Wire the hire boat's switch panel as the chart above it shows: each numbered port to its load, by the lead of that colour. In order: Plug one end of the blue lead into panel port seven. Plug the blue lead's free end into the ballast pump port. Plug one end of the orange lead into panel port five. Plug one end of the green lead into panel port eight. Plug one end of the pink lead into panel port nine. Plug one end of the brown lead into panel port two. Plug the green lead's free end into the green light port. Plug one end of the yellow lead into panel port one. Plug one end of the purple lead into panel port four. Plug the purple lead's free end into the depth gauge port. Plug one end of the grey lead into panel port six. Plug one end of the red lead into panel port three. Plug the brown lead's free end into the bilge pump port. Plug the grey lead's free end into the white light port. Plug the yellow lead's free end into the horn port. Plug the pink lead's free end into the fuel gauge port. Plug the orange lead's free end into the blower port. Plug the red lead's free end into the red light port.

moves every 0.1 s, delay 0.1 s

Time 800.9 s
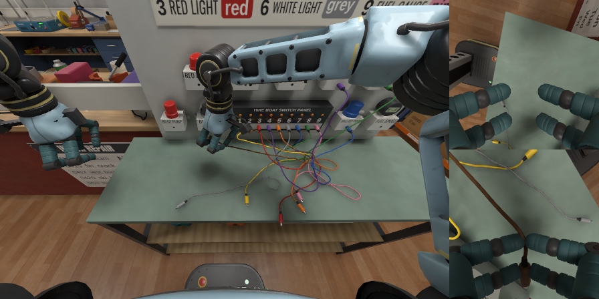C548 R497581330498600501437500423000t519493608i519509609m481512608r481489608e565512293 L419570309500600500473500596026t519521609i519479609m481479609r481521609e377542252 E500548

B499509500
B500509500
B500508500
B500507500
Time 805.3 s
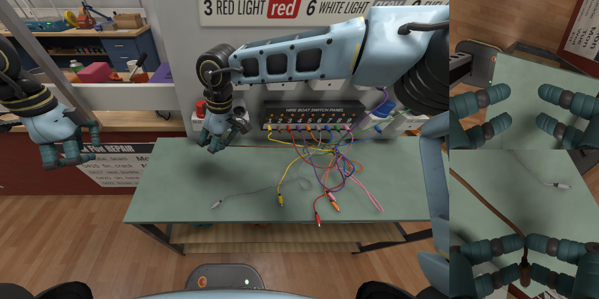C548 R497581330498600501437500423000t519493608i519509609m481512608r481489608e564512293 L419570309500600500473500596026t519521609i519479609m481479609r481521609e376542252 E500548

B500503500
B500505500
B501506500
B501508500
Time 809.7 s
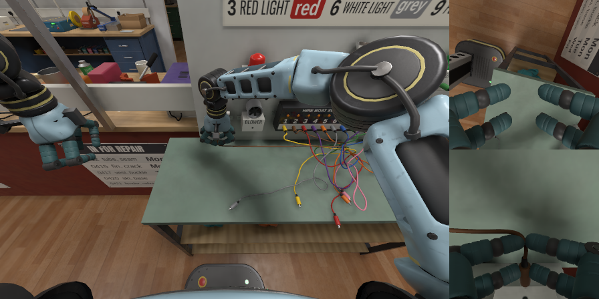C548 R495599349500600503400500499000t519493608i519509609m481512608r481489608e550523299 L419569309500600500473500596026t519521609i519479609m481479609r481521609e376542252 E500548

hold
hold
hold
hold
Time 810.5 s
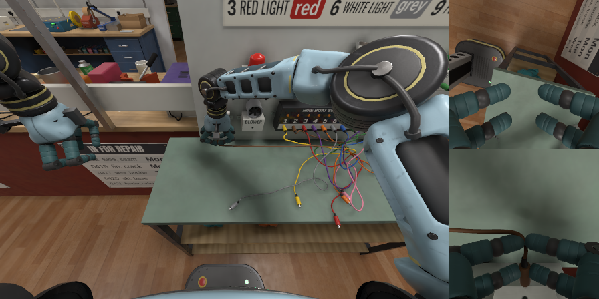C548 R495599349500600503400500498000t519493608i519509609m481512608r481489608e550523298 L419570309500600500473500596026t519521609i519479609m481479609r481521609e376542252 E500548

R500499508500502500500
R500498510
R500499509
R500499506
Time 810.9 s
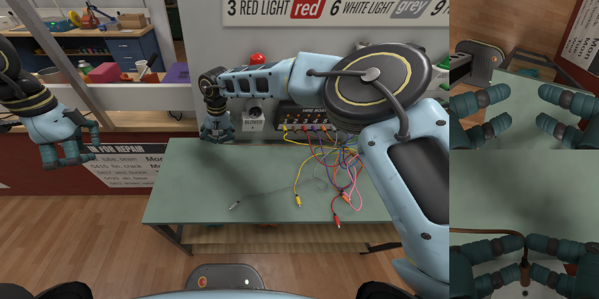C548 R495598352500600502400500500000t519493608i519509609m481512608r481489608e549525299 L419570309500600500473500596026t519521609i519479609m481479609r481521609e376542252 E500548

hold
hold
hold
R501499500500501501500
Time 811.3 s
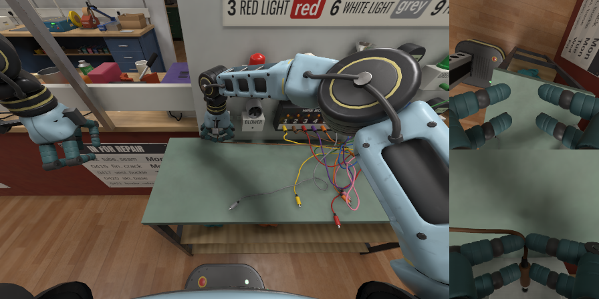C548 R495598354500600503400500500000t519493608i519509609m481512608r481489608e548526299 L419570309500600500473500596026t519521609i519479609m481479609r481521609e376542252 E500548

R501499501
R501499503e500508503
R501499503e499509504
hold
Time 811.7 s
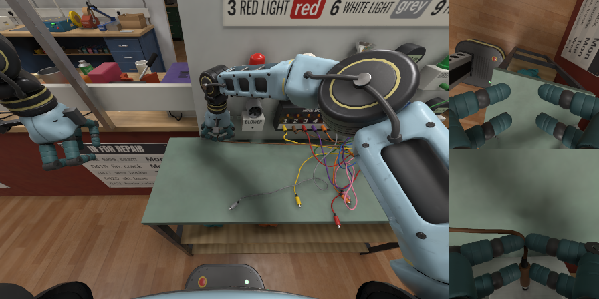C548 R495598354499600502400499501000t519493608i519509609m481512608r481489608e548526300 L419569309500600500473500596026t519521609i519479609m481479609r481521609e376542252 E500548

R501499501
hold
hold
hold
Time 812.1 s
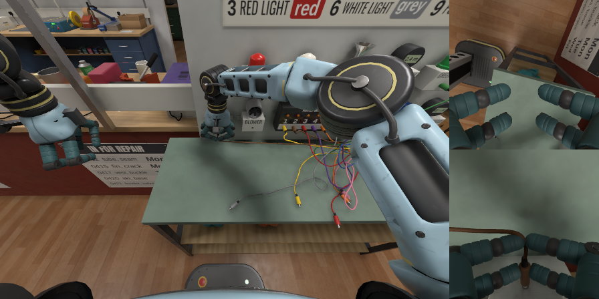C548 R495598355499600502400499501000t519493608i519509609m481512608r481489608e548528301 L419570309500600500473500596026t519521609i519479609m481479609r481521609e376542253 E500548

hold
Rt500511491i500484486m500485488r500515488
R501500500499500499500i500483485m500484487r500516487
R501500501t500511490i500483484r500516486
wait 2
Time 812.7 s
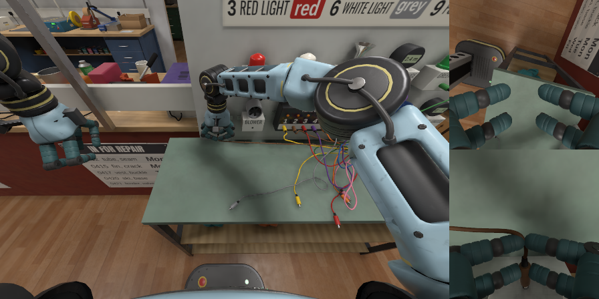C548 R495598355500600502400500500000t519493608i519508608m481511607r481490608e548528301 L419570310500600500473500596026t519521609i519479609m481479609r481521609e376542253 E500548

R501500503i500483485
R501501506
R500501509
R501501511
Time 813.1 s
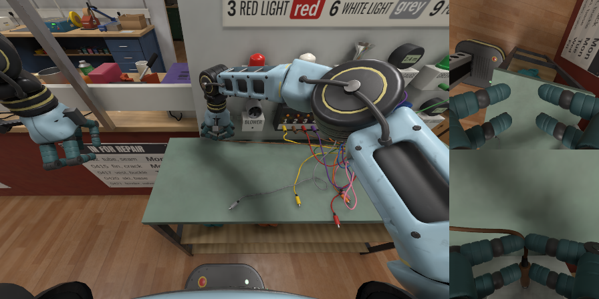C548 R495598356500600502400500500000t519493608i519508608m481511607r481490607e547529301 L419569310500600500473500596026t519521609i519479609m481479609r481521609e376542253 E500548

R501501512e493515503
R501502510e496514503
R501501505
R501501502
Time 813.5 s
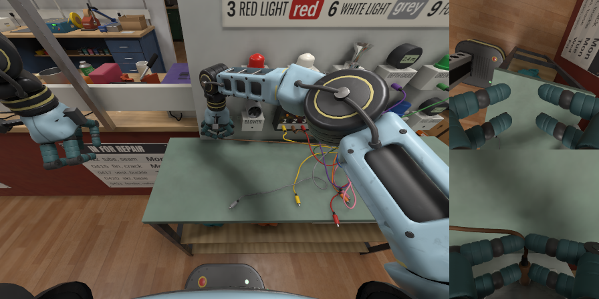C548 R494598359500600502400500500000t519493608i519508608m481511607r481490607e545533303 L419569310500600500473500596026t519521609i519479609m481479609r481521609e376542254 E500548

R501501498
R501500496
R501500496
R501500496
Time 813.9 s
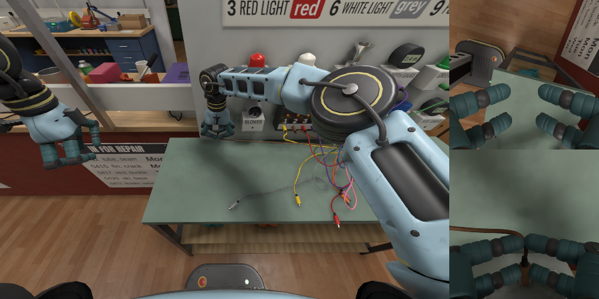C548 R495598357500600502400500501000t519493608i519508608m481511607r481490607e547531302 L419570310500600500473500596026t519521609i519479609m481479609r481521609e376542253 E500548

hold
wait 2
R501500498t500511491r500515487
Rt500506495i500489491m500489492r500510492
R501500499t500495499i500502497m500500498r500499498
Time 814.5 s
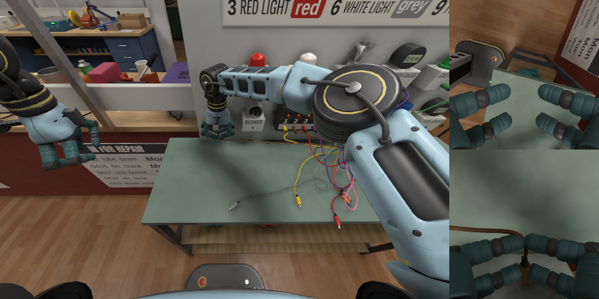C548 R495598357500600502400500500000t519493608i519508608m481511607r481490607e548531301 L419569309500600500473500596026t519521609i519479609m481479609r481521609e376542252 E500548

Rt500487501i500512501m500508502r500491502
R501500499t500486502i500514501m500510502r500489502
R501499499t500488501m500510502r500489502
R501495497t500492501i500506501m500505501r500494501
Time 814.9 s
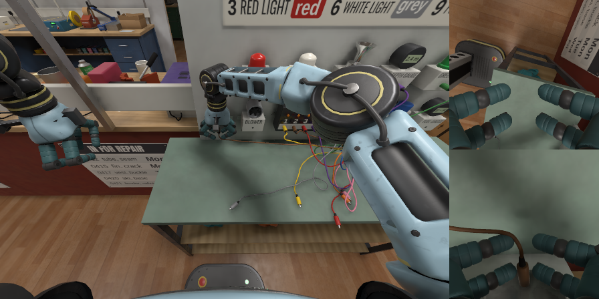C548 R495598357500600501400500501021t519481609i519518609m481518609r481482609e548531301 L419569309500600500473500596026t519521609i519479609m481479609r481521609e376542252 E500548

R502490493500498500500i500501500m500501500r500499500
R504483482500492500500
R506478470500483500500
R510476453499469500500t499500500
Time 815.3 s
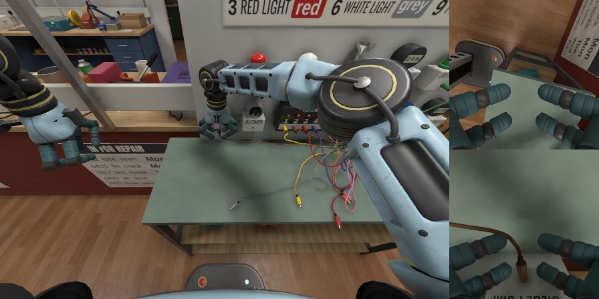C548 R495595354500600501400500495029t519476609i519521609m481521609r481479609e549529300 L419569309500600500473500596026t519521609i519479609m481479609r481521609e377542252 E500548

R514479441498456500500t500502500
R518489439498446500500t500503500
R521499443498440499500t500503500
R523509450498437499500
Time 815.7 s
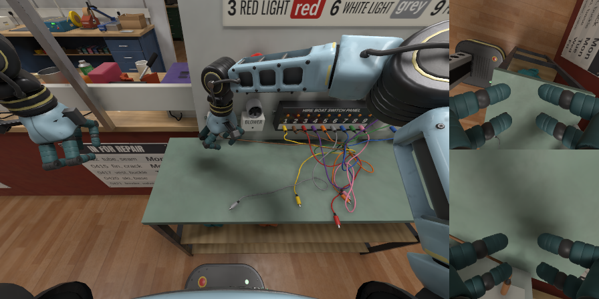C548 R499589338500600501411500455027t518477609i519521609m481521609r481479609e563519298 L419569309500600500473500596026t519521609i519479609m481479609r481521609e376542253 E500548

R523515455498436499500
R523519458499435500500t500501500
R522520459499434500500
R519520459499434500500e525511498
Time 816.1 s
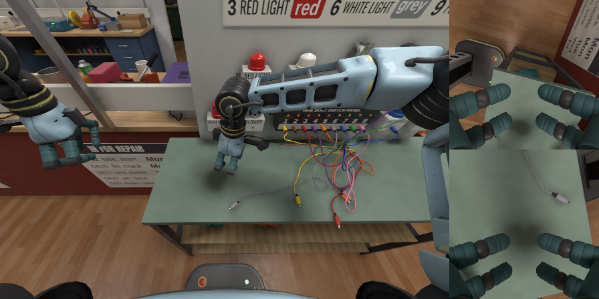C548 R507594321500600501474501403025t518479609i519521609m481521609r481479609e576520296 L419569309500600500473500596026t519521609i519479609m481479609r481521609e376542252 E500548

R517521460499436499500
R513527464499442499500
R511535470499451499500
R507547480499467500500
